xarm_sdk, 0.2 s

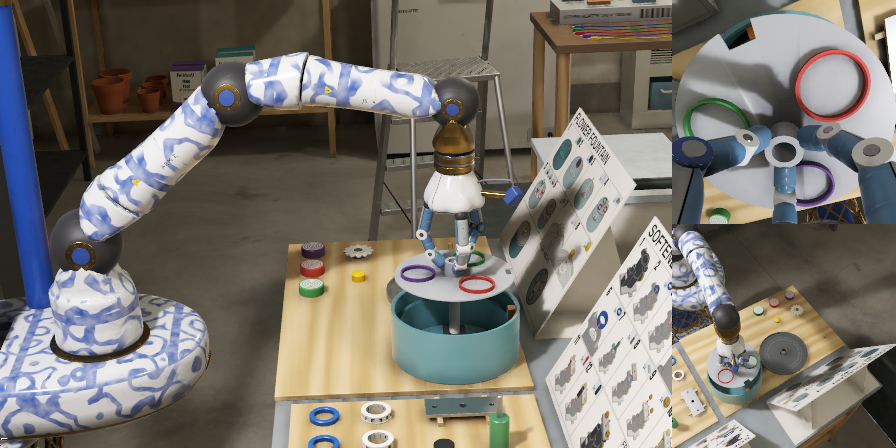R 626 -79 172, 0 2 -100, -81 -59 -1, 23, tips 0 -19 146, 17 10 146, -16 10 147. Base. Camera 375 -1635 879, 4 93 -38, 100 -7 -5
arm.set_servo_cartesian([625.8, -78.7, 172.1, -179.6, 0.9, -54.1])
arm.set_gripper_position(137)
arm.move_thumb(0.0, -19.3, 146.5)
arm.move_index(16.8, 10.2, 146.1)
arm.move_middle(-16.4, 10.4, 146.7)
base.move(0.0, 0.0, 0.0)

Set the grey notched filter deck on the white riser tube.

arm.set_servo_cartesian([626.0, -78.5, 166.6, -179.1, 1.5, -55.4])
arm.set_gripper_position(49)
arm.move_thumb(1.0, -6.3, 140.5)
arm.move_index(0.9, 3.8, 138.1)
arm.move_middle(1.6, -1.5, 135.8)
